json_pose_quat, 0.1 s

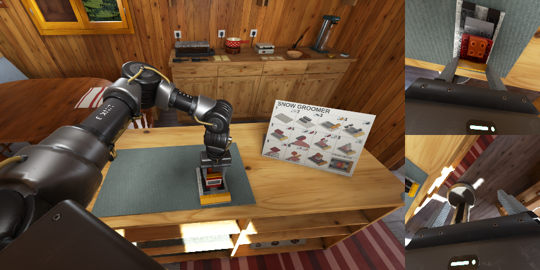R 460 -305 381, 0 0 -100, 0 -100 0, 110. L 497 184 119, 0 0 -100, 56 -83 0, 63. Base. Head 28 42. Camera 124 39 691, 66 35 -67, 47 -88 0
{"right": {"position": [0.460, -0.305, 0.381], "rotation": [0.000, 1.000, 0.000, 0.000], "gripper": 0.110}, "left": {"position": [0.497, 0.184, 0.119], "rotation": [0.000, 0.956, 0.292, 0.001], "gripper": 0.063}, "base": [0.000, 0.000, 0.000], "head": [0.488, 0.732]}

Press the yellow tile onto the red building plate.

{"left": {"position": [0.497, 0.184, 0.112], "rotation": [0.001, 0.956, 0.293, 0.001], "gripper": 0.052}, "head": [0.486, 0.732]}
